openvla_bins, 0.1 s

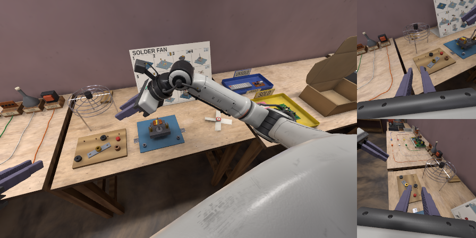R -197 -24 511, -79 35 51, 11 -74 67, 31. L -440 140 439, 3 -22 97, 100 3 -3, 24. Base. Head -30 48. Camera 566, 0 -67 -74

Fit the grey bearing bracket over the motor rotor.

113 139 133 128 123 125 62 128 128 128 128 128 128 48 128 128 128 128 128
